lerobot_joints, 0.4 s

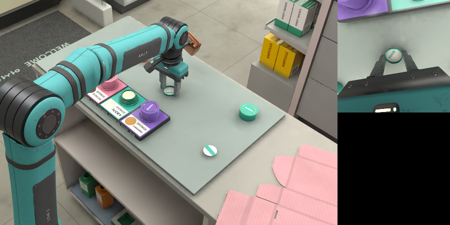R joints -6 5 102 0 73 6, 694 64 29, 0 0 -100, 0 100 0, 47. Base. Camera -144 -603 1014, 55 44 -72, 64 -77 2
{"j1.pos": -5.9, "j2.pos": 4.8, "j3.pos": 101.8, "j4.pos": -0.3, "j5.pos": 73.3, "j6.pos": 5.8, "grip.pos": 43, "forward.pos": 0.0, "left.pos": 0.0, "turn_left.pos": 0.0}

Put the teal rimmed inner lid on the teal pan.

{"j1.pos": -6.3, "j2.pos": 3.8, "j3.pos": 100.1, "j4.pos": -0.3, "j5.pos": 76.0, "j6.pos": 6.2, "grip.pos": 38, "forward.pos": -0.2, "left.pos": -0.1, "turn_left.pos": 0.0}
